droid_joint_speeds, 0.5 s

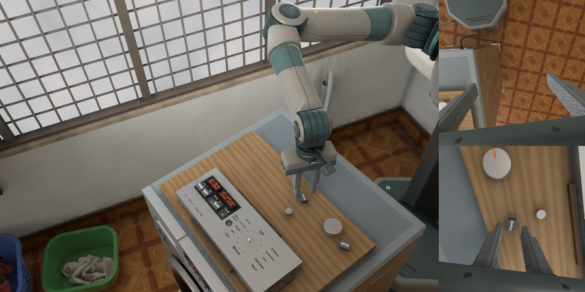R joints 106 31 -106 95 -77 81 -1, 636 -156 75, 0 0 -100, 88 -47 0, 34. L joints 120 49 -90 110 -64 104 -116, 509 262 268, 0 0 -100, 0 100 0, 128. Torso joints 711. Camera 1179 242 1049, -37 -53 -76, -76 64 -8

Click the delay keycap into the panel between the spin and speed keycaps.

[-0.05, -0.01, -0.06, 0.02, -0.05, -0.09, 0.04, 0.74, 0.00, 0.00, 0.00, 0.00, 0.00, 0.00, 0.00, 0.00, -0.001]
